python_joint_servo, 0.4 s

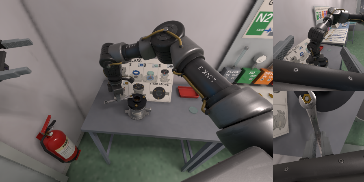R joints 104 3 -120 72 -66 22 72, 602 -83 141, 0 -1 -100, -100 3 0, 12. L joints 65 41 -23 92 -63 41 -131, 555 181 476, 0 -100 4, -94 -1 -34, 110. Torso joints 754. Base. Camera 129 -27 635, 69 -25 -68, -34 -94 0
right.servo_j([1.816, 0.047, -2.089, 1.258, -1.160, 0.378, 1.257])
right.gripper.move(0.012)
left.servo_j([1.135, 0.722, -0.399, 1.612, -1.094, 0.720, -2.280])
left.gripper.move(0.110)
torso.move(0.754)
base.move(0.000, 0.000, 0.000)

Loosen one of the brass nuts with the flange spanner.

right.servo_j([1.868, 0.078, -2.141, 1.421, -1.079, 0.371, 1.034])
right.gripper.move(0.000)
left.servo_j([1.136, 0.721, -0.401, 1.610, -1.094, 0.719, -2.281])
base.move(0.000, 0.000, -0.001)
